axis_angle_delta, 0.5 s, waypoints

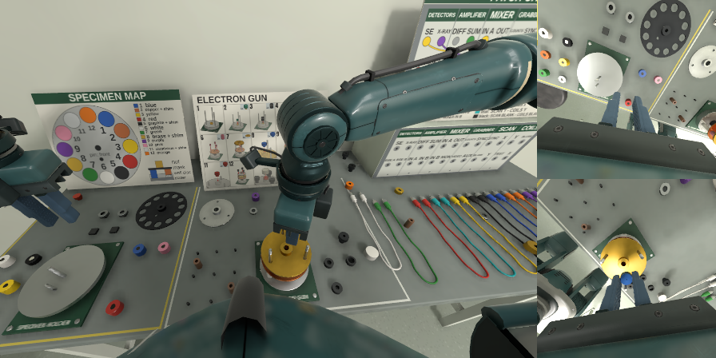R 297 -69 160, 1 -1 -100, 92 -40 1, 20. L 344 342 190, 0 0 -100, 16 -99 0, 23. Base. Camera 112 -7 464, 73 -6 -68, -9 -100 0

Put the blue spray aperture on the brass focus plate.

right position: 0.1 0.9 -3.0; rotation: 0.77 0.64 0.00 0.7; gripper: 0.0
left position: 0.0 0.0 0.0
